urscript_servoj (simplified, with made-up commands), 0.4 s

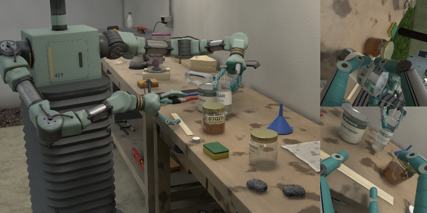R joints 55 -4 -84 98 -156 31 -74, 350 350 87, 7 97 -22, 100 -7 0, 105, tips 0 -61 147, 52 30 147, -52 30 147. L joints -30 78 46 76 -87 98 -68, 402 580 144, 54 -57 -62, 73 -6 68, 42, tips 0 10 144, 11 -7 147, -54 -34 151. Torso joints 284. Camera 1903 -570 664, -84 46 -30, 48 87 -2
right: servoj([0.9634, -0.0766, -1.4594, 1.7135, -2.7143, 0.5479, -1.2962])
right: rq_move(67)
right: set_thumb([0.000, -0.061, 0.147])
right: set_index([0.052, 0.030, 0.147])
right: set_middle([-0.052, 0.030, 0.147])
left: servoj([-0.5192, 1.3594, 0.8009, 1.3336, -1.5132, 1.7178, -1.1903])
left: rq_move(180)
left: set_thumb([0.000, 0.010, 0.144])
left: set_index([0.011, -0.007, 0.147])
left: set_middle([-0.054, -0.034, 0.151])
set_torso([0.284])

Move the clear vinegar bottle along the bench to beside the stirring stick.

right: servoj([0.9625, -0.0781, -1.4592, 1.7134, -2.7164, 0.5497, -1.2961])
right: rq_move(66)
right: set_thumb([0.000, -0.061, 0.146])
right: set_index([0.053, 0.031, 0.147])
left: servoj([-0.5225, 1.3223, 0.7887, 1.5972, -1.4978, 1.7515, -1.1665])
left: rq_move(206)
left: set_thumb([0.000, 0.006, 0.142])
left: set_index([-0.005, -0.008, 0.140])
left: set_middle([-0.034, -0.020, 0.152])
